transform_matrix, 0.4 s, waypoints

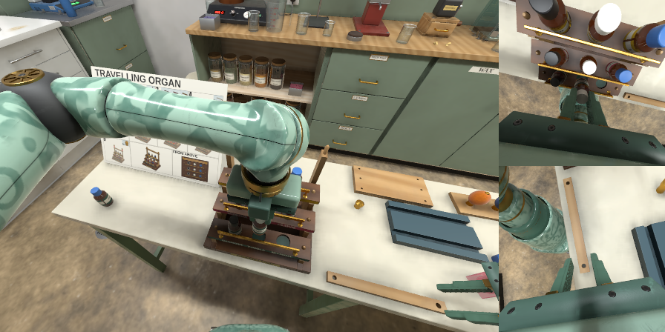R 219 -390 56, 11 46 -88, 97 -24 0, 33. L 350 -23 153, 0 0 -100, -23 -97 0, 19. Base. Head 0 50. Camera 173 0 518, 64 0 -77, 0 -100 0
right matrix: 0.208 0.971 0.115 0.219 0.855 -0.237 0.461 -0.390 0.475 0.002 -0.880 0.056; gripper: 0.033
left matrix: 0.974 -0.225 -0.004 0.350 -0.225 -0.974 0.004 -0.023 -0.005 -0.003 -1.000 0.153; gripper: 0.019
base: 0.000 0.000 0.000
head: 0.000 0.871

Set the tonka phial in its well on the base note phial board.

left matrix: 0.974 -0.225 0.004 0.349 -0.225 -0.974 -0.005 -0.023 0.005 0.004 -1.000 0.133; gripper: 0.000
